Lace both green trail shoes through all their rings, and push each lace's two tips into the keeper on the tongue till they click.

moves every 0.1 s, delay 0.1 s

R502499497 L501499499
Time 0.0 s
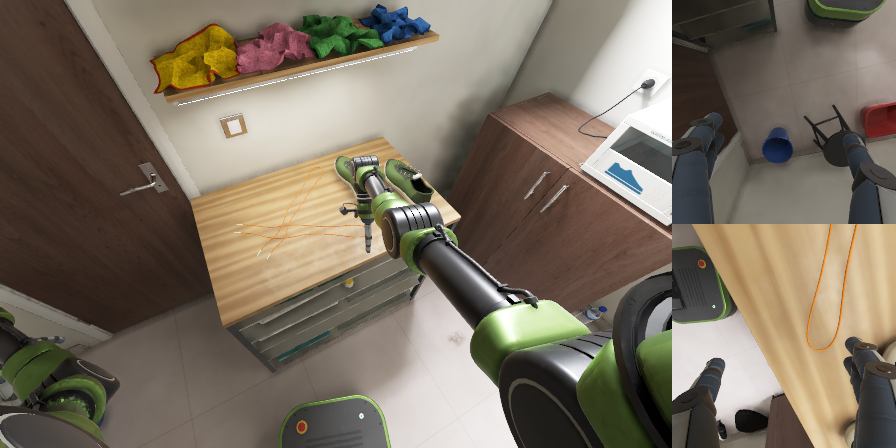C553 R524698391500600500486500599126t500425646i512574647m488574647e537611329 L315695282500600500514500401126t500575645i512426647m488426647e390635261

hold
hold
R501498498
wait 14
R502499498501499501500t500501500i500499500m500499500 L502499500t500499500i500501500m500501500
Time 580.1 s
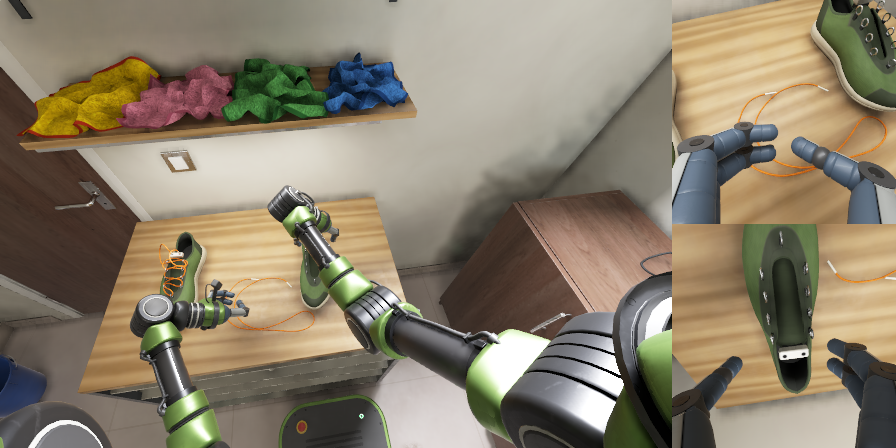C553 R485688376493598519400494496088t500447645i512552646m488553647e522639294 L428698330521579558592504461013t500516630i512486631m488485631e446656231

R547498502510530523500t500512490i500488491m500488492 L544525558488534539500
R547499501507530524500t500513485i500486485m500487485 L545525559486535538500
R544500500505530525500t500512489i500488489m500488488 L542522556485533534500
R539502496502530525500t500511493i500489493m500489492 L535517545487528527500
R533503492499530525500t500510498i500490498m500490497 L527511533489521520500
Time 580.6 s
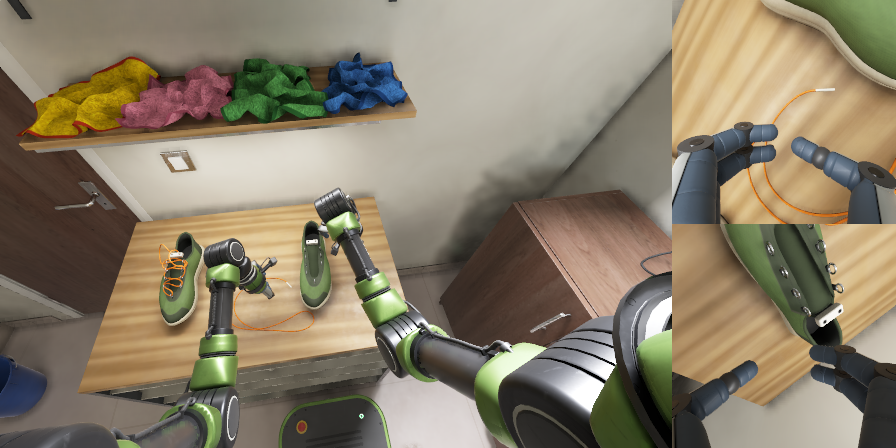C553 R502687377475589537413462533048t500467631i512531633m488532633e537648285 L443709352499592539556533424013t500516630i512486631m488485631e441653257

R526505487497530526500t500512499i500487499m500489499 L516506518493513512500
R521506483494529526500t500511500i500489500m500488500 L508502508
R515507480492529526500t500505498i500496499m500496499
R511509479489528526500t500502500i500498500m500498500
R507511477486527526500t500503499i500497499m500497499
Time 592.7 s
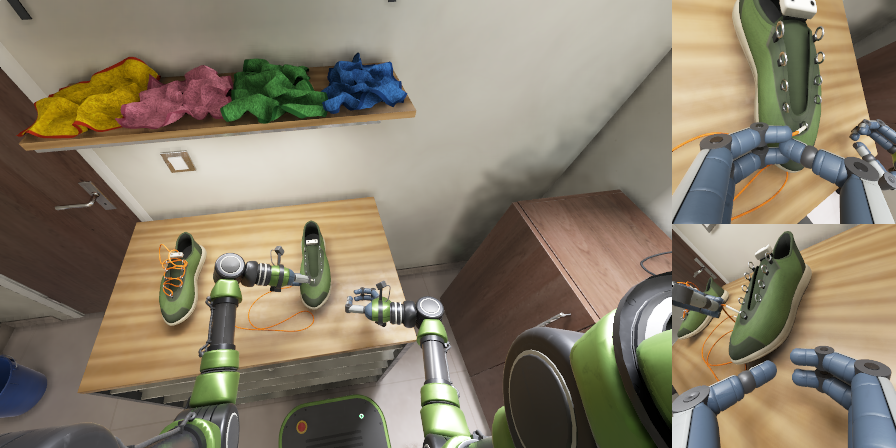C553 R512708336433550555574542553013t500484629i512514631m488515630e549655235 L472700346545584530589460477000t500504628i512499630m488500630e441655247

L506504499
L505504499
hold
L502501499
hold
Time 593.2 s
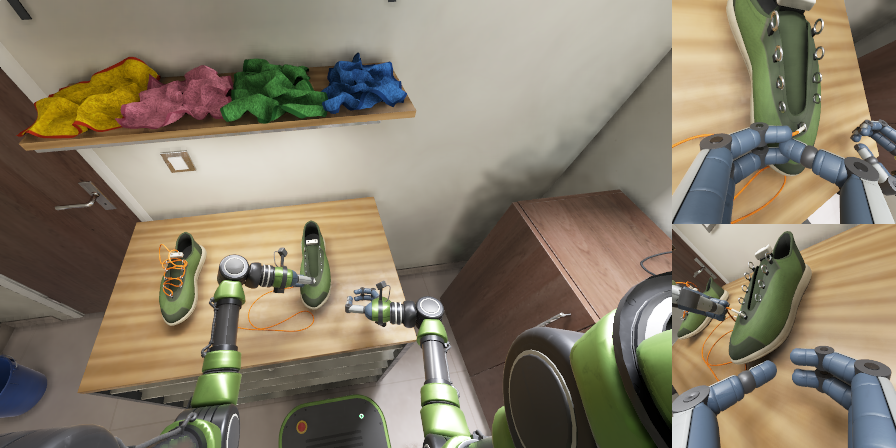C553 R512708336433550555574542553013t500484629i512514631m488515630e549655235 L474702346545584530589460477000t500504628i512499630m488500630e442655247

hold
hold
L501500499500500502500
L502501499499500504500
L502502499499500506500
L501502499499499507500
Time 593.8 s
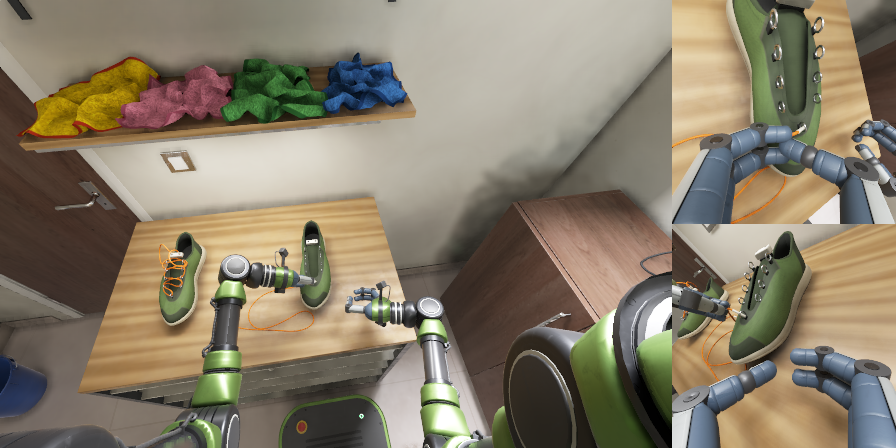C553 R512708336433550555574542553013t500484629i512514631m488515630e549655235 L475702346544585530589462477000t500504628i512499630m488500630e442655247

L500502499499499508500
L500502499498499508500
L501502499498499509500
L501501499498499509500
L502502499498499509500
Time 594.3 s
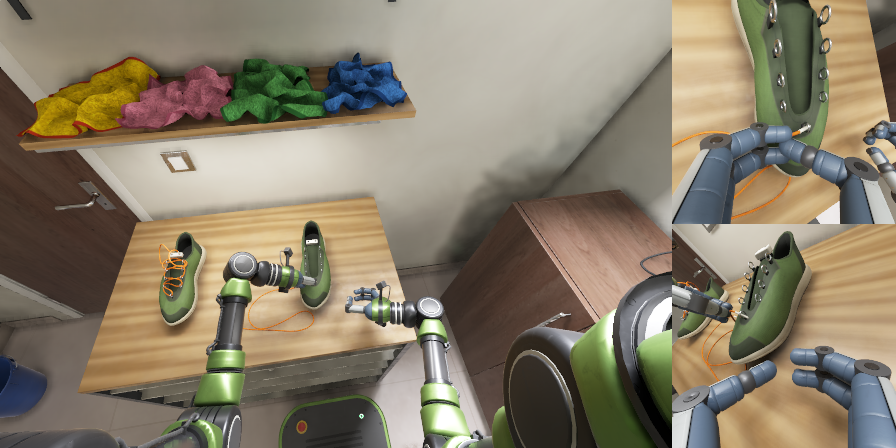C553 R512708336433550555574542553013t500484629i512514631m488515630e549655235 L475704346534590528593471478000t500504628i512499630m488500630e442655247

L503502499498499508500
L504501499499499508500
L505500499499499509500
L506500499499500509500
L507499500498499509500
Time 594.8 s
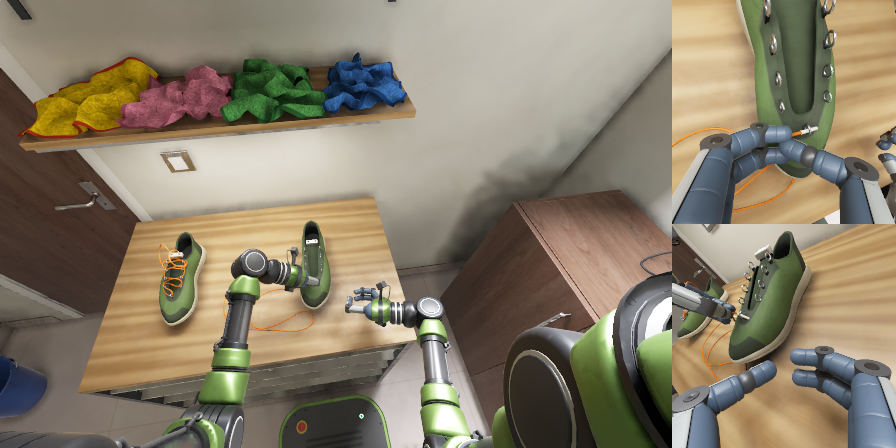C553 R512708336433550555574542553013t500484629i512514631m488515630e549655235 L476704345523594526596482480000t500504628i512499630m488500630e443655248

L508499500498499508500
L508499500498499508500
hold
L503499499
L501499499500500501500
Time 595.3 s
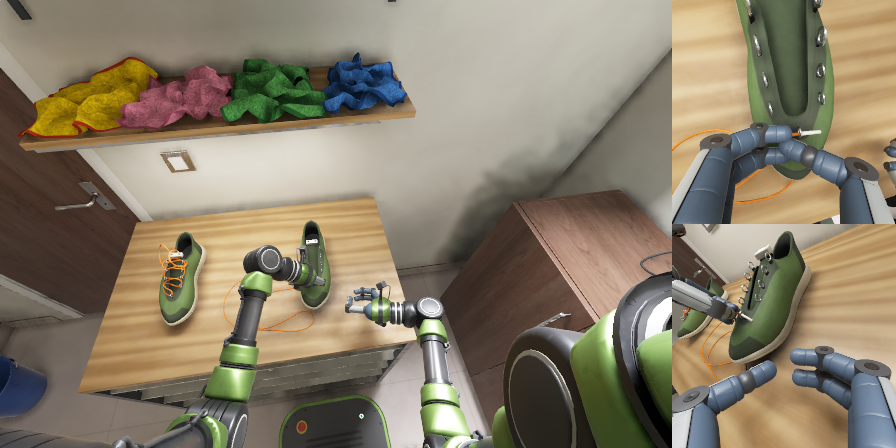C553 R512708336433550555574542553013t500484629i512514631m488515630e549655235 L478705346511596524598493482000t500504628i512499630m488500630e444655250

hold
hold
hold
Rt500502499i500498499m500498499 L500499498t500494496i500505496m500504497
Rt500501500i500499500m500500501 Lt500501500i500497499m500496500
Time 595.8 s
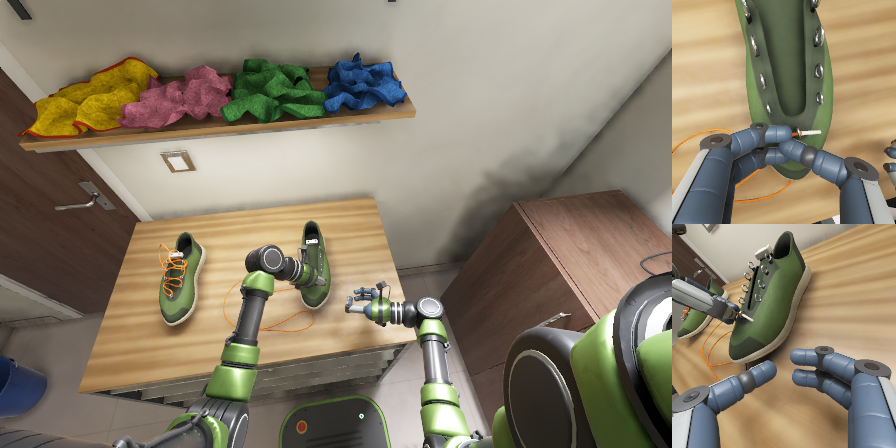C553 R512708336433550555574542553013t500484629i512514631m488515630e549655235 L478704346510597524598494482000t500504628i512499630m488500630e445655250

Rt500502499i500498499m500498499 L500498497t500506502i500492500m500491501
Rt500504498i500497499m500497499 L500494497t500508502i500491500m500492500
R499499499499500499500t500500501i500500501m500499500 L500490497t500506502i500494501
R494496501497500493500t500499501i500501501 L498487498
R487493504494500485500 L494486498
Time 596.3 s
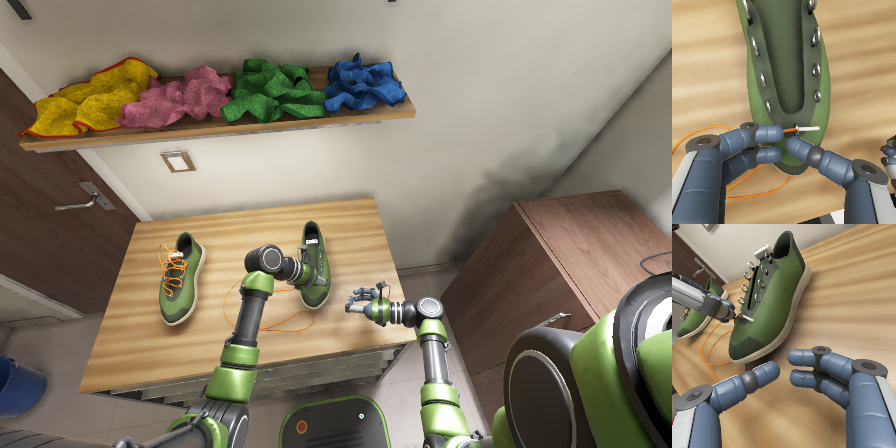C553 R511708336433550555575541552008t500487629i512512630m488512630e549655235 L478703345510597524598494482003t500511630i512490630m488491630e444655249

R478489508490499476500 L483487498
R472486511487499468500 L472489497
R468483513485498464500 L463492497
R466482515484499462500 L460493497
R465482515484499462500 L462494497
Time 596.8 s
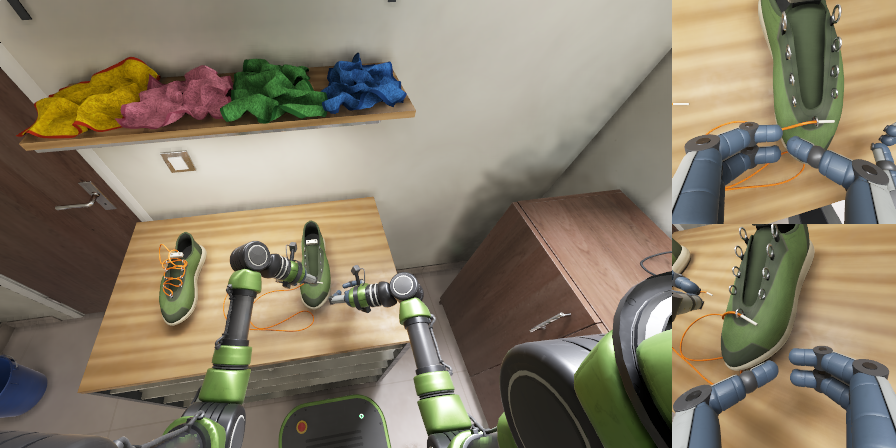C553 R502704340457580543585519549010t500486629i512513631m488513630e553655238 L469698345511596524598494482004t500511630i512490631m488490630e443655249

R465484514484499463500 L467495497
R465489510487499471500 L477496498
R468495505491500480500
R477498501495500489500
hold
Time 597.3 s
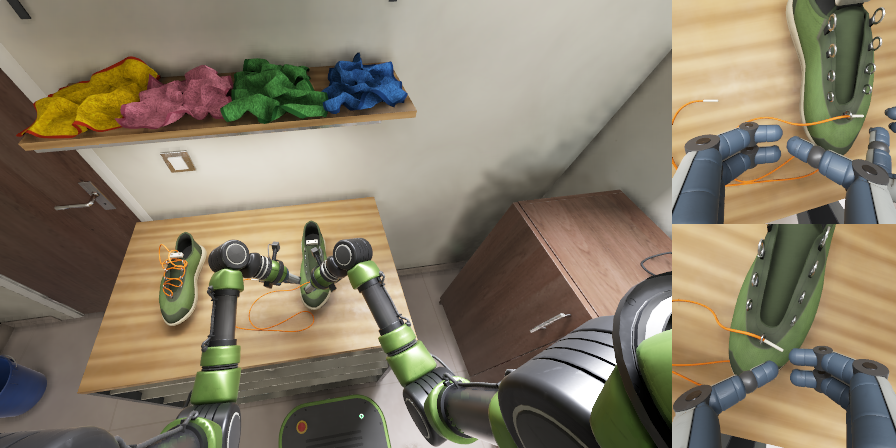C553 R490701344495596526586491550010t500486629i512513631m488513630e548655260 L459697344511596524598494482004t500511630i512490631m488490630e442655248

L501499498
hold
hold
hold
hold
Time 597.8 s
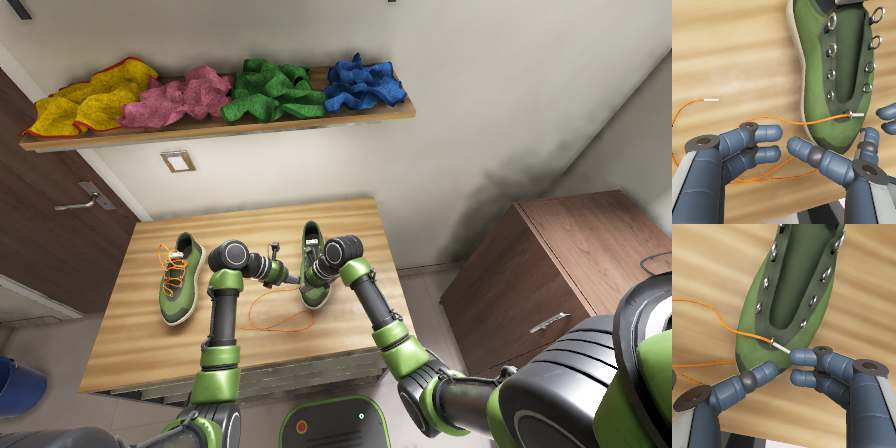C553 R488701344497597525586490550010t500486629i512513631m488513630e545655263 L459697344510597524598494482004t500511630i512490631m488490630e442655248

hold
R501500500
hold
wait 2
R500506501500499500500 L498503497505501496500t500503500i500497500m500496501
R500511503 L495506494511501490500
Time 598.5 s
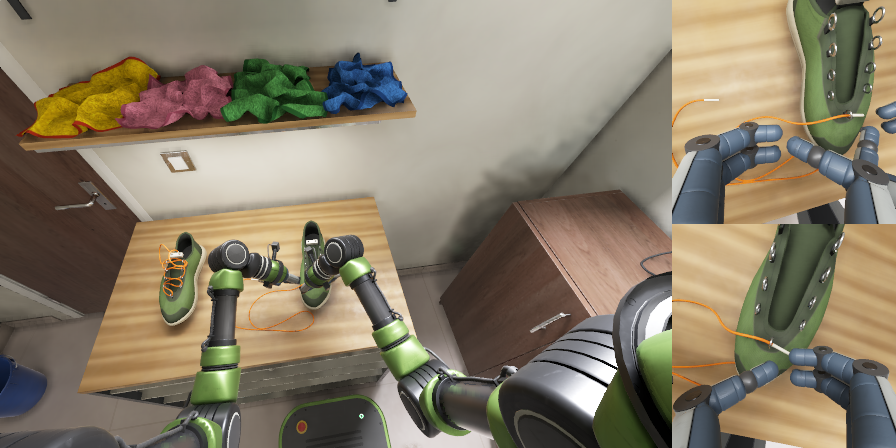C553 R488701344497597525586490550010t500486629i512513631m488513630e545655263 L459697344510597524598494482004t500511630i512490631m488490630e442655248

R500513503500498501500 L491512489520502481500m500497500
R500511502 L489516486527502474500
R500509501 L487520484532502469500
R500507501 L486520484534502469500
R500505500 L488517487530501473500
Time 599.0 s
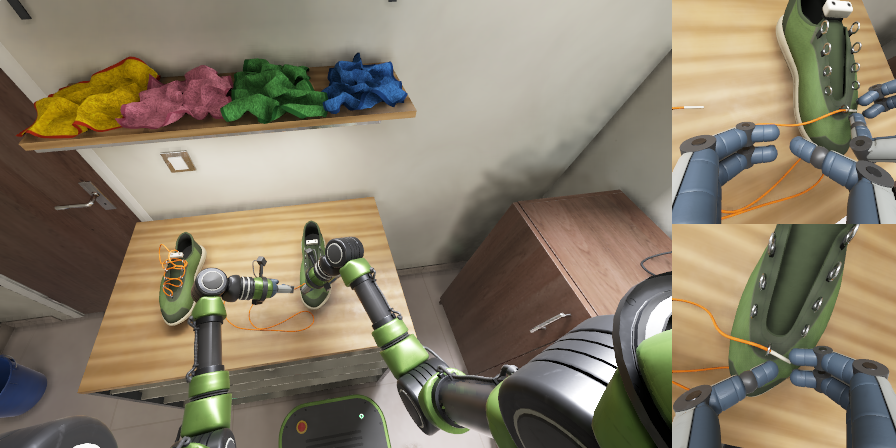C553 R488705345496597525585491552010t500486629i512513631m488513630e545655264 L457701340535581547593474474010t500514630i512487631m488487631e443656235

L491513491524500479500
L495508494515500487500
hold
R501500499
L500499499
